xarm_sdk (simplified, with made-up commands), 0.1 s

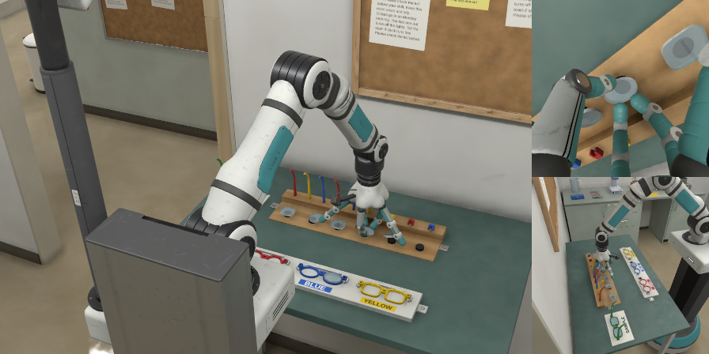R 604 -114 31, 0 0 -100, 100 -3 0, 25, tips 0 -21 147, 113 -37 129, 12 16 147, -11 16 148, -110 -36 132. Base. Camera -775 -559 1146, 74 40 -55, 44 -89 -5
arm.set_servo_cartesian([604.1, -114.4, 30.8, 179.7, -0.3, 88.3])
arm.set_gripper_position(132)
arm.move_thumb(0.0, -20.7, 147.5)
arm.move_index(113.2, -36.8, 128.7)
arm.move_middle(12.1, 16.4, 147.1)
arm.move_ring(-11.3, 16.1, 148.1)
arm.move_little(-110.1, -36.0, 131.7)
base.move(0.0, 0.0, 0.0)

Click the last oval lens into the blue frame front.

arm.set_servo_cartesian([603.9, -114.3, 30.2, 179.8, -0.3, 88.3])
arm.set_gripper_position(95)
arm.move_thumb(0.0, -15.8, 144.5)
arm.move_index(111.2, -36.7, 129.7)
arm.move_middle(9.9, 13.2, 145.3)
arm.move_ring(-8.3, 11.1, 145.0)
arm.move_little(-113.2, -36.4, 128.5)
